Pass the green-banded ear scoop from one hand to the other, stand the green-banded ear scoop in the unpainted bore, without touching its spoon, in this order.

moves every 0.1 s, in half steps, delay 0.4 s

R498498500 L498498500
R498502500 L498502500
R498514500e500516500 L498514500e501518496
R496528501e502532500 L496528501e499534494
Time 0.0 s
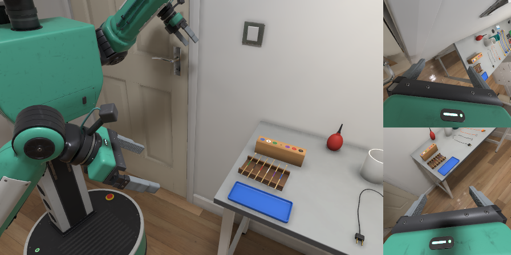C533 R480593351568564535540508408110e383627316 L501574533567574497535465413110e490501452

R498540500e500542500 L498540500e499544494
R498548500e497546503 L498548500e504546499
R498548500e495546503 L498548500e506546501
R499540502e498540500 L499542502e503542497
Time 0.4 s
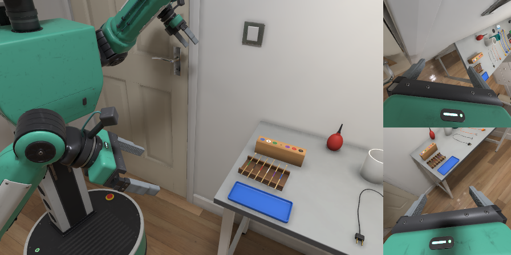C533 R480596351568564535540508408110e383628316 L501577533567574497535465413110e490502452

R498536500e500538500 L496536501e501542496
R498532500e502536500 L496532501e498540492
R498534500e502538500 L498534500e499540494
R498534500e502538500 L498536500e499542494
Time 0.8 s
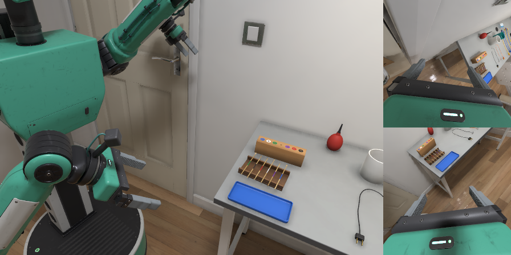C533 R480606351568564535540508409110e382638316 L502588532567574497535465413110e491512453

R498536500e502538500 L496538501e499542494
R498538500e500540500 L498538500e499542496
R496534501e502538500 L498532500e499542494
R498520500e508530498 L498522500e493538489
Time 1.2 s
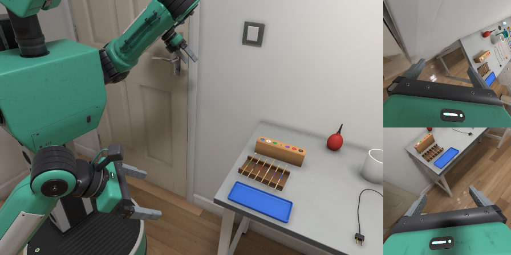C533 R480615351568564535540508408110e382646316 L502596532567574497535465413110e491520453

R498506500
hold
hold
hold
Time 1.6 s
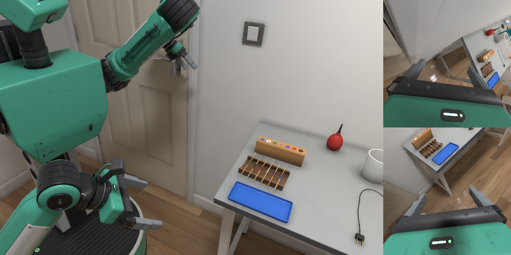C533 R480622351568564535540508408110e382655316 L501604533567574497535465413110e491529452

hold
R517504519500496498460 L513500478494504501460
R537508536500490498460 L528502454488508503460
R555510551500486498460 L544504434485512506460
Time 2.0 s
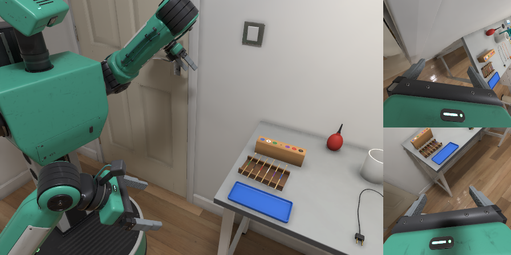C533 R480623351568564535540508408110e383656315 L501604532567574497535465413110e490531452

R566510561501484496460 L553504422481516507460
R569514568501482494460e559502542 L556504415479518505460
R572512571501480494500e562500547 L555502413477518506500
R572512569501480494500e562494545 L555502413477516507500
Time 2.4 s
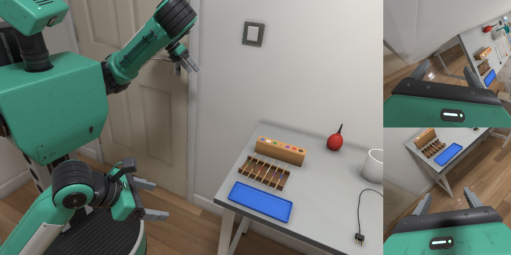C533 R486624356567564538544507411072e387656317 L506605525565575489532460414078e489532448

R572514569501482494500e558490546 L557502412479516507500
R572514569501482496500e559486548 L557502411477518506500
R572512569499482496500e559482548 L557500412477518506500
R572512571499482494500e559480550 L557500412477518506500
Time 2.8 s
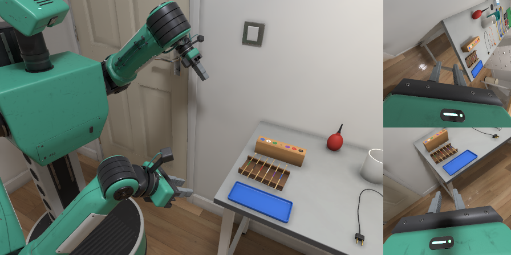C533 R503627371563561548557506418030e400656326 L519606506558575469524448418030e484536436

R574512569501480494500e558476552 L557500412477516506500e488486501
R573514567501480494500e556470557 L557500412477516506500e487472515
R571512567501482494500e555466559 L555496413477518506500e499486513
R571512567501482494500e556460563 L555498413479518505500e512504507
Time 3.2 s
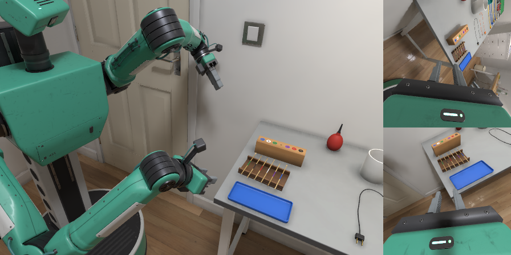C533 R519631386557559557569504427030e413653336 L533607486549571450516436425030e481539430

R569516566501484496500e554456565 L556498415479516505500
R557522560499488496500e544458555 L551498422479514505500
R543528553499492496500e531462536 L544496432481512505500
R530530540501496498500e522472526 L534496445484510504500
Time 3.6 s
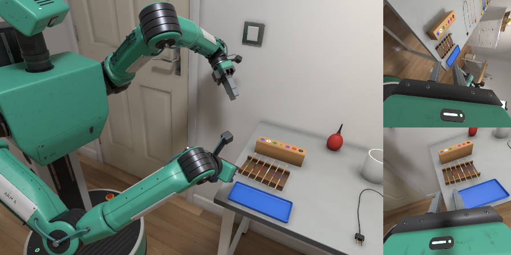C533 R536634402550557566579502439030e426646348 L546607466537563432511425435030e479536431

R521530530e514484523 L529496456488508503500
R513524522e510488514 L521496468492506500500
R506514515e506490507 L512496481494504499500
R501504504 L504496491
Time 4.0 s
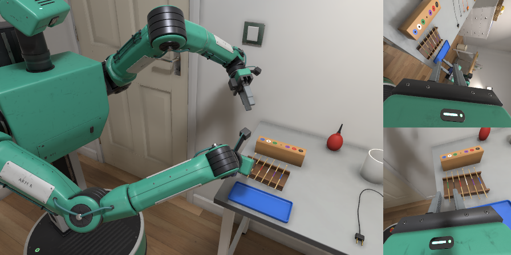C533 R549640415545556570584500446030e436637360 L557608449526554420508416446030e483538433

R498500500
hold
hold
hold
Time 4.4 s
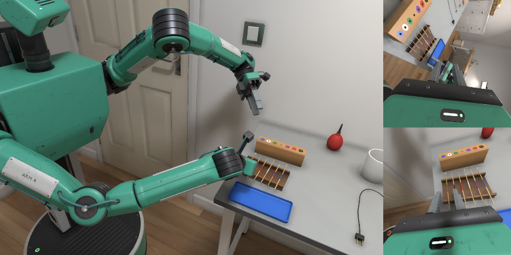C533 R552645419545556570584500446030e438634363 L562608443522550416507413451030e486540434

L496496501
R494494499 L494494501
hold
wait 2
R501508506500500500485
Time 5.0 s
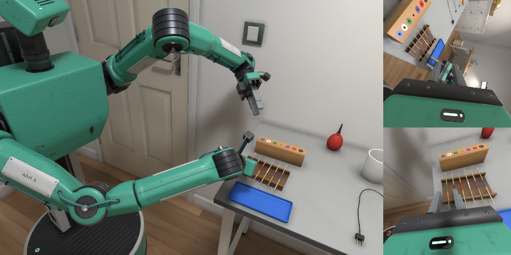C533 R552645419545556570584500446030e438634363 L561607443522550416507413451030e486540434

R503516514
R504520516
R503522514498500499500
R503524512
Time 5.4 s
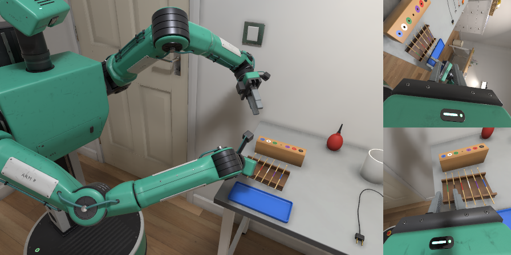C533 R552645419545556570584500446030e438634362 L561607443522550416507413451030e485539434

R502524510
R502518508
R501512504
R499504502
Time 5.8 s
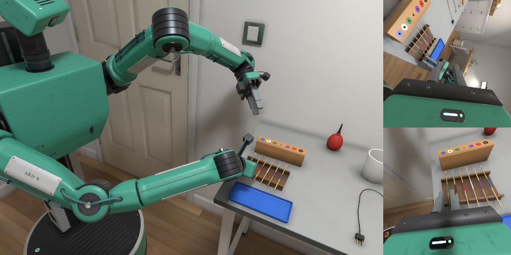C533 R553651422545556570584499446015e438635366 L561607443522550416507413451030e485539434

R496500501
R496498501500502500485
hold
hold
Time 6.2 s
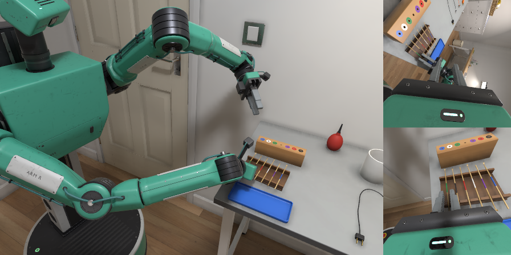C533 R554655424545556570584499446015e439635368 L561607443522550416507413451030e485539434

hold
hold
hold
hold
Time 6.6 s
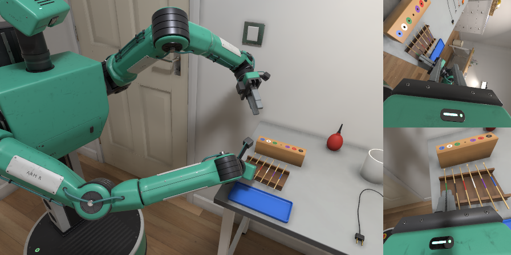C533 R554655424545556569584499446002e438636368 L561607443522550416507413451030e485539434

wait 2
R498484499
R498468499
R496450499502500500500e508470482
R497438497503502497500
R502432489506512490500
R505432485510520483500 L498498499
R504438483514522480500 L500504490
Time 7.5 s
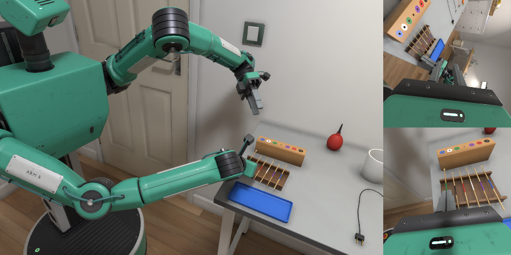C533 R554651424545556569584500446002e439634367 L561607443522550416507413451030e485539434

R506442480514520480500 L503510479
R504448483512518483500 L506516466
R503454487511518485500 L507522459
R503462487507516488500 L507520461
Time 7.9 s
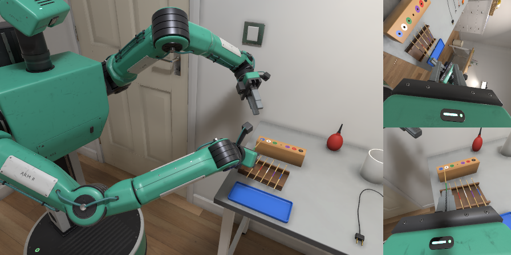C533 R555636421557548567577496437002e438632360 L561607443522549416507413451030e485539434

R502468489506512490500 L506516466
R499478494504508493500 L505512476500500500500
R497484497503504495500 L501508485
R497492497501502498500 L498502492
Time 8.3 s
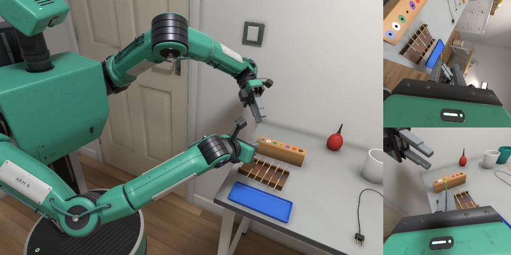C533 R557626418571534561567493426002e435636356 L563612435522549416507413451030e485542431

R498496499
hold
hold
L501500487501500498490
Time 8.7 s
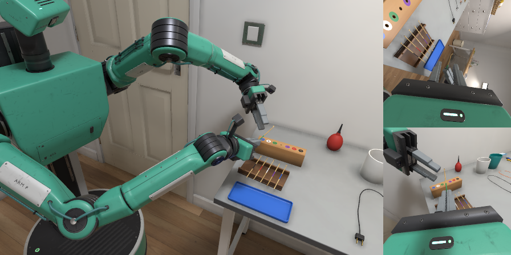C533 R557622416576529558562492422002e434637354 L565615430522550416507413451030e485545428

L504502474503498497500
L505506468
L504508472
L503508479500500498500
L501506485
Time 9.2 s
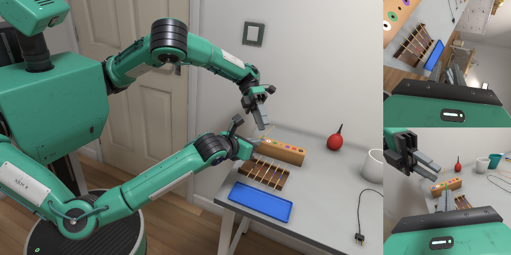C533 R557622416576529558562492422002e434637354 L565615429522550416506413450029e484545428

L498502492
hold
hold
L498498500500500500480
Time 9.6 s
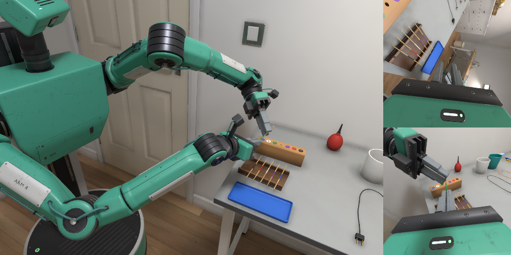C533 R558622416576529558562492422002e434637354 L567617423523550417506414450020e483547425

hold
hold
hold
hold
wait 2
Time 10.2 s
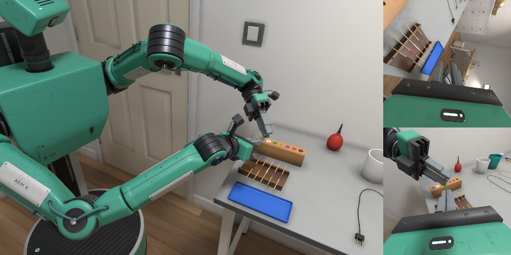C533 R557622416576529558562492422002e434637354 L567618422523550417506414450020e483548424

hold
R496496499500500500528
hold
hold
R498498500
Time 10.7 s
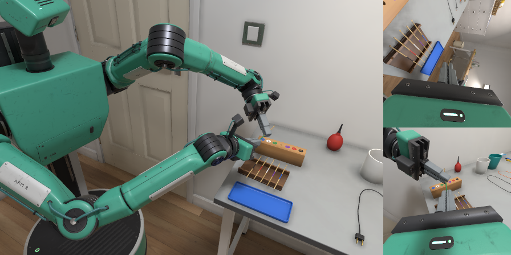C533 R557622416576529558562492422002e434637354 L567618422523550417506414450001e483548424

R493496496
R481492488
R468486477 L498496500501500496500
R456482469e478516468 L503494503504502491500
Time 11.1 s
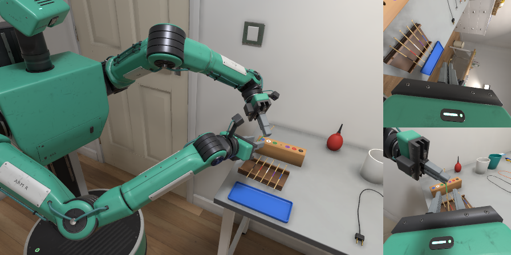C533 R557622416576529558562492422030e433637354 L567618422523550417506414450001e483548424

R459486475497500507500e485504473 L508494508508506484500
R476496493494502518500e504482489 L511494514511510479500
R492500510491504523500 L516492517512510474500
R498504517491504521500 L519490520513512470500
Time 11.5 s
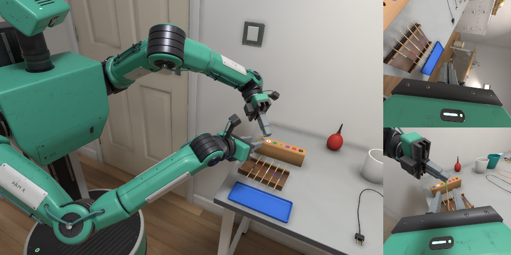C533 R554620413576529558562492422030e431639351 L567618422524550417505414449001e483548424

R499504515492502518500 L519490518515512468500
R500504508493502516500 L519490518515512468500
R497502507495502512500 L519490518515512468500
R497500505496500507500 L521490520515512470500
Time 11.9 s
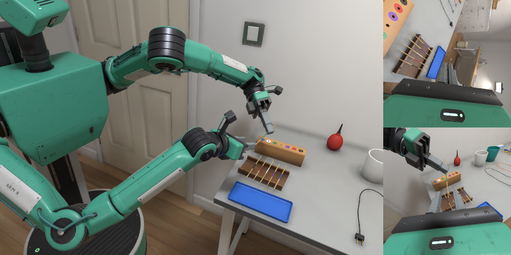C533 R549619411574540555561496421030e431636347 L570617425527553419488419443001e484549424

R499498502499500504500 L521488518513512470500
R498498500 L519490518513512468500
L519490518515512468500
L519488518515512470500e511510504
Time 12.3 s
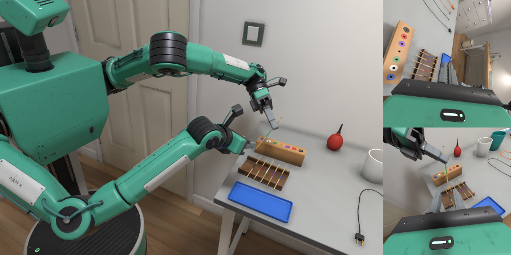C533 R549621414569551551560499420030e434630349 L575615429532555423464432436001e485552423

L519488518515512470500
L521490518515512468500
L521490518513512468500
L519488518513512468500
